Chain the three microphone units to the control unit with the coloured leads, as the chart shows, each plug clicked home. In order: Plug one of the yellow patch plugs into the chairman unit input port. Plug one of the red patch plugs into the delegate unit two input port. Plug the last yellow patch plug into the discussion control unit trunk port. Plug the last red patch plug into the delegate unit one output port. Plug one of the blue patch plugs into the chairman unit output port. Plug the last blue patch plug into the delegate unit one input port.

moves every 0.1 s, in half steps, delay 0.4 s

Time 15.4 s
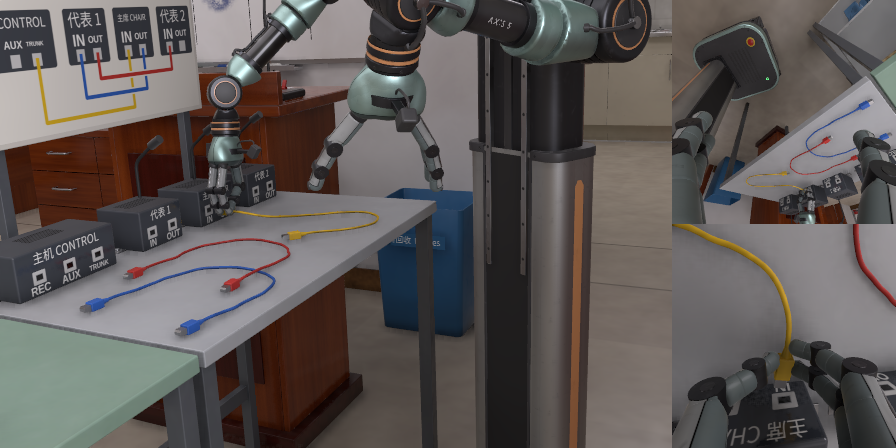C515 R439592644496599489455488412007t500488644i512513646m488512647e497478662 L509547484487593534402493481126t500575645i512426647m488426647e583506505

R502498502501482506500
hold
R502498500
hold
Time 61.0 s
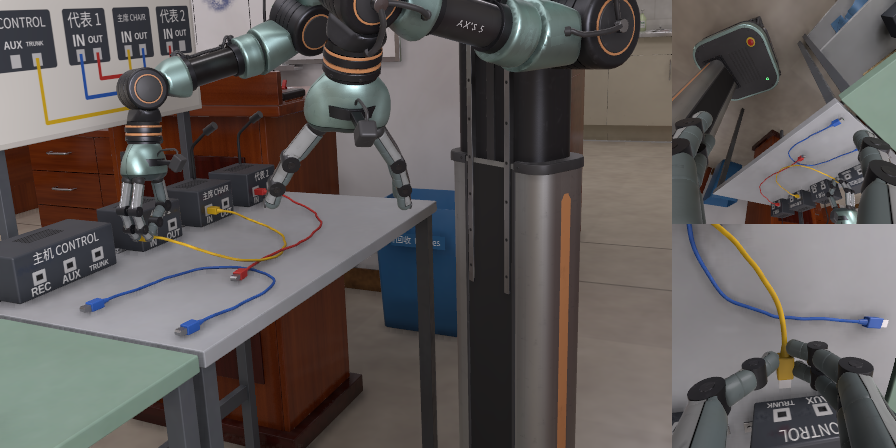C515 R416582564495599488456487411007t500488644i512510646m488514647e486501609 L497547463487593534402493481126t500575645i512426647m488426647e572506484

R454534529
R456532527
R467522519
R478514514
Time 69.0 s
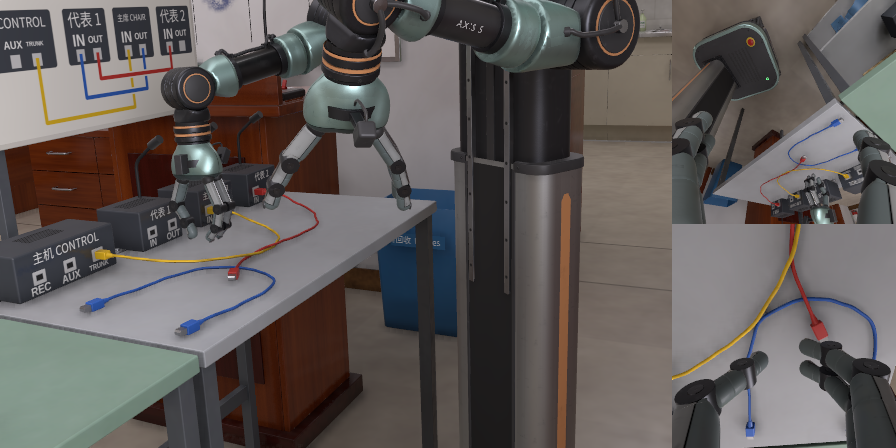C515 R442583564501600496592497460028t500477646i512522647m488522647e503502609 L497548463487593534402493481126t500575645i512426647m488426647e572506484

hold
R500500500500500500500
hold
R502500500
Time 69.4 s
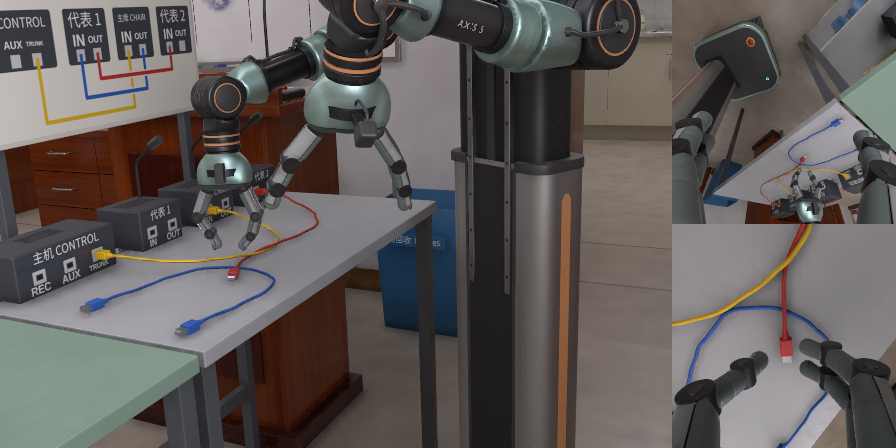C515 R452587562500600495600500496028t500477646i512522647m488522647e514501605 L497548463487593534402493481126t500575645i512426647m488426647e572506484

R502512498
R502528498
R502540498
R502544498
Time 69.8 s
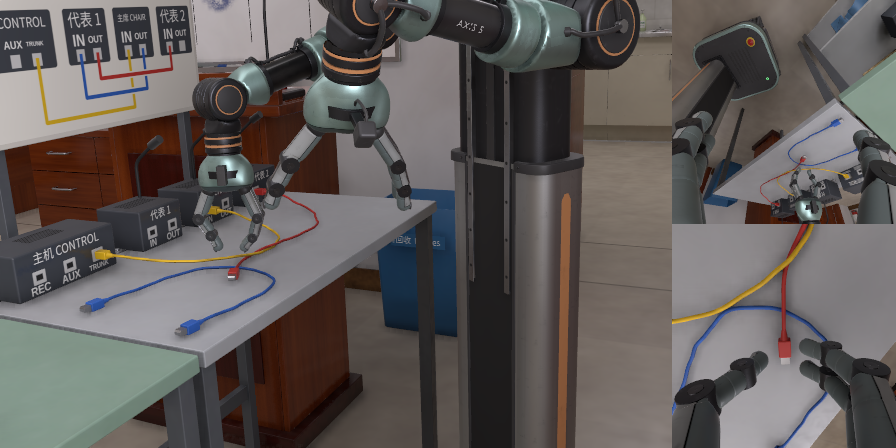C515 R452587562500600496600500496028t500477646i512522647m488522647e514501605 L497548463487593534402493481126t500575645i512426647m488426647e572506484

R502534500
R502522500
hold
R502502500
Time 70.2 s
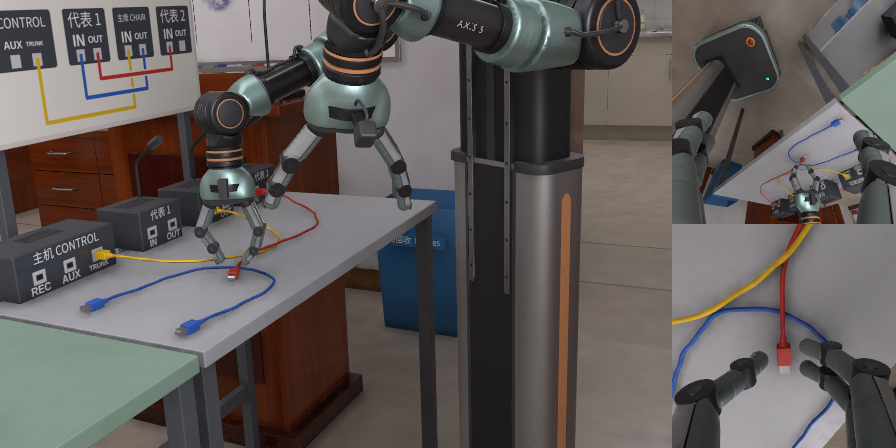C515 R452594561500600496600500496028t500477646i512522647m488522647e513502602 L497548463487593534402493481126t500575645i512426647m488426647e572506484

hold
hold
R500502502t500505500i500496500m500496500
Rm500495500
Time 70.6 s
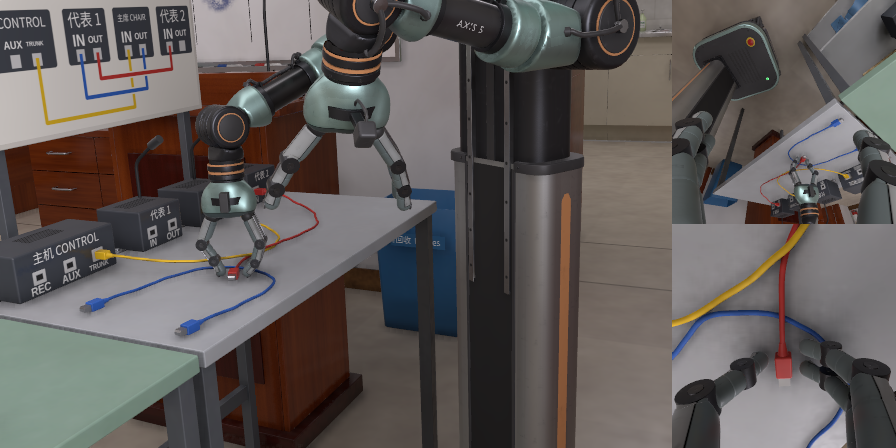C515 R452598561500600496600500496028t500477646i512522646m488522647e512503600 L497548463487593534402493481126t500575645i512426647m488426647e572506484

Rt500505500m500495500
Rt500505500i500496500m500495500
Rt500505500i500496500m500495500
Rt500505500m500495500
Rt500505500i500496501m500495500
Rt500501500i500496501m500499500
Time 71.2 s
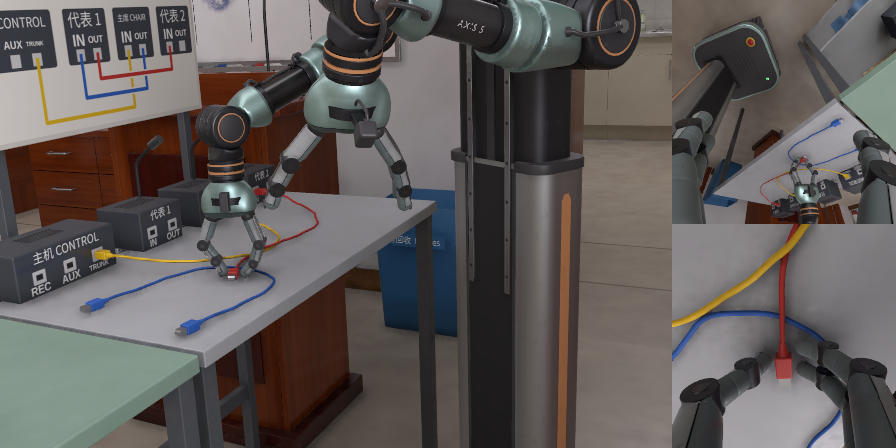C515 R452598561500600496600500496020t500481646i512519646m488518647e512503600 L498548463487593534402493481126t500575645i512426647m488426647e572506484

Ri500496500
Rt500500499i500494500m500500499
R502504500
Ri500495500
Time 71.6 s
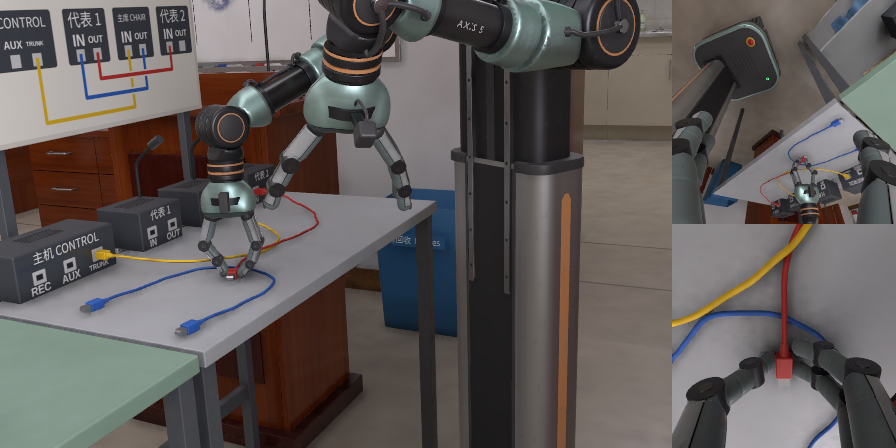C515 R451598561499600496600501496012t500485646i512515647m488514647e512503600 L497548463487593534402493481126t500575645i512426647m488426647e572506484

Rt500507497i500497498m500494498
R500500500t500520491i500488494m500485494
R498488500t500530484i500480490m500477490
R498468498500506500500t500531482i500477488m500475488
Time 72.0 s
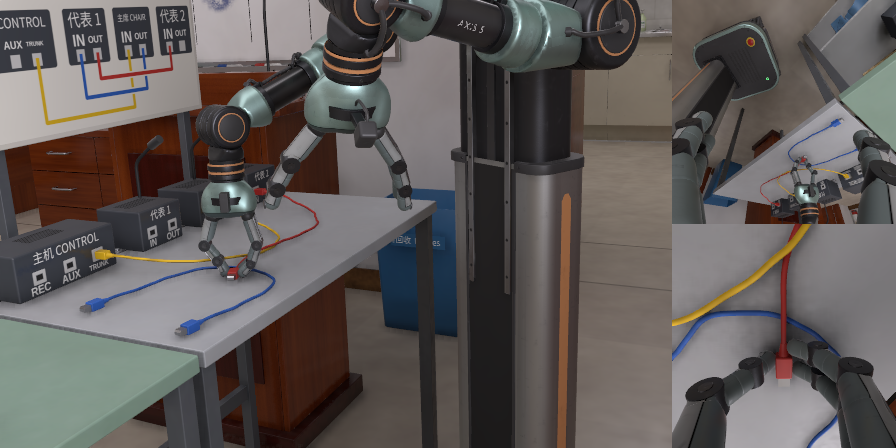C515 R452598561500600496600500496012t500484646i512510647m488515647e512503600 L498548463487593534402493481126t500575645i512426647m488426647e572506484

R497438505500522498500
R495420517499540496500
R486422539499562496500t500528483
R479436562499580494500
